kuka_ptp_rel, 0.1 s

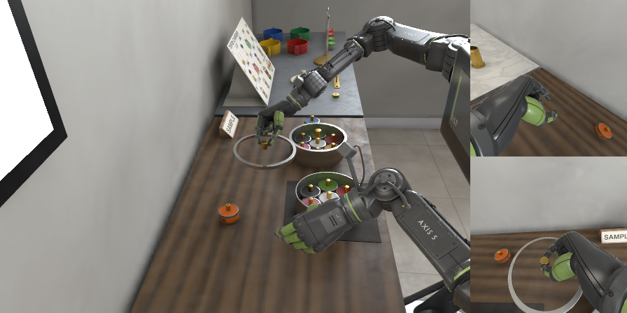R joints 91 60 -109 106 44 -28 107, 566 -195 130, 20 63 -75, 95 -30 0, 7, tips 16 32 124, 18 62 126, 7 46 63, -10 43 56, -22 42 51. L joints 42 65 -49 136 18 -78 134, 491 239 186, 61 -46 -64, -61 -79 -1, 13, tips 15 -27 124, 15 -66 125, 7 -44 74, -10 -40 66, -21 -39 60. Torso joints 463. Base. Camera 466 875 778, 15 -83 -54, -99 -13 -7

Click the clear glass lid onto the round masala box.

R: PTP_REL {A1 -0.29, A2 0.49, A3 -0.13, A4 3.34, A5 -2.07, A6 -0.41, A7 1.09}
R: GRIP(0.0)
L: PTP_REL {A1 -0.06, A2 -0.01, A3 -0.03, A4 -0.04, A5 -0.07, A6 0.06, A7 0.02}
L: GRIP(13.4)
